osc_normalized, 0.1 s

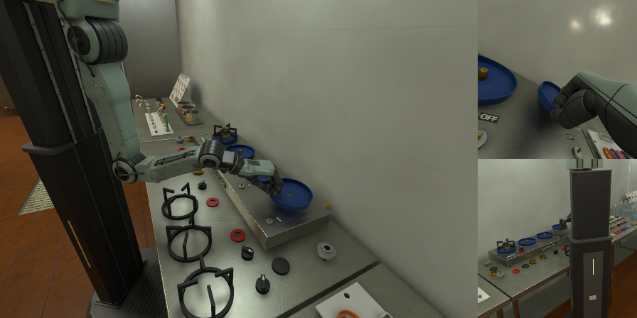R 606 35 133, 39 11 -91, 87 28 41, 0, tips 21 49 147, 27 66 150, 5 64 150, -16 69 145. Base. Camera 579 -609 603, -12 87 -48, 99 16 4

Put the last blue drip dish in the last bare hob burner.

[0.001, 0.004, -0.010, -0.017, -0.019, 0.000, 1.00, 0.000, 0.000, 0.000, 0.000, 0.000, 0.000, 0.000, 0.000, 0.000, 0.000, 0.000, 0.000, 0.000, 0.000, 0.000]
